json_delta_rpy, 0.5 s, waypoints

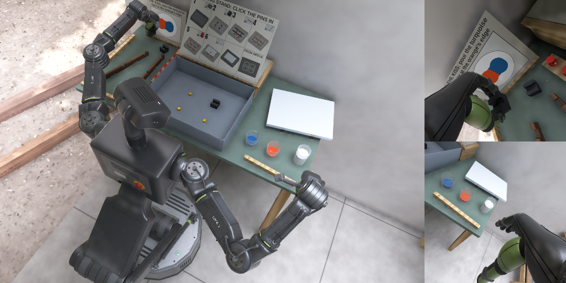R 156 -570 1008, 0 0 -100, 100 0 0, 96, tips 15 -12 123, 21 106 124, 4 106 125, -13 107 122, -28 104 102. L 687 401 930, 2 25 -97, -100 9 0, 30, tips 14 -24 124, 24 -68 126, 7 -69 126, -10 -41 57, -21 -41 52. Base. Camera -415 -462 2002, 51 21 -84, 46 -89 6

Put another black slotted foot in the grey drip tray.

{"right": {"position": {"x": -0.4, "y": 0.1, "z": 0.1}}, "left": {"position": {"x": -56.3, "y": -104.6, "z": 28.5}, "rotation": {"roll": -0.3, "pitch": -0.2, "yaw": 1.7}, "grip": 0.16, "thumb": {"thumb_x": 7.5, "thumb_y": -46.9, "thumb_z": -23.1}, "index": {"index_x": -4.0, "index_y": 25.1, "index_z": -10.2}, "middle": {"middle_x": -1.7, "middle_y": 24.3, "middle_z": -11.3}, "ring": {"ring_x": -0.5, "ring_y": -2.3, "ring_z": -1.3}, "little": {"little_x": 0.2, "little_y": -0.3, "little_z": -0.3}}, "base": {"forward": -0.1, "left": 0.1, "turn_left": 0.0}}
